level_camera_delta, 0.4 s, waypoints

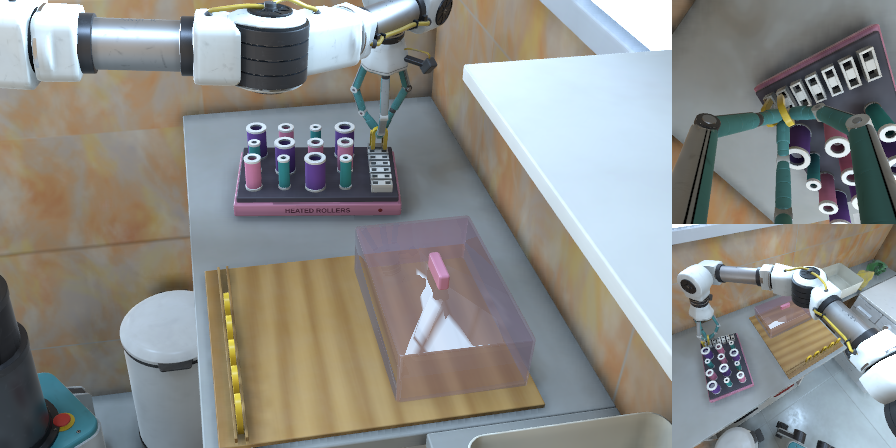R 83 748 1369, -2 98 21, -85 9 -53, 6, tips 0 -8 199, 11 6 200, -7 3 199. Base. Camera 1678, 0 58 82, 100 0 0

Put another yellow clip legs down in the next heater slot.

R500503498500500500494t500503499i492494497m505500499 B500500500
